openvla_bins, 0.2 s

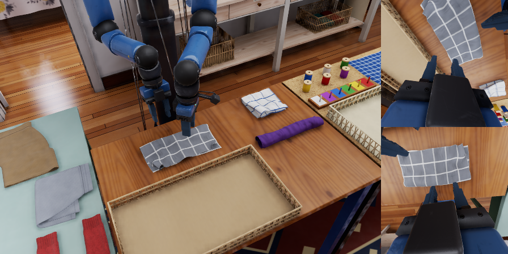R -106 -42 1095, 16 84 52, -87 37 -32, 42. L -7 3 1031, 2 72 69, 28 -67 69, 38. Base. Camera 872, -7 -71 -70

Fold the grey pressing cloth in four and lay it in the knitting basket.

132 125 129 128 130 129 113 125 128 127 130 149 146 113 128 128 128
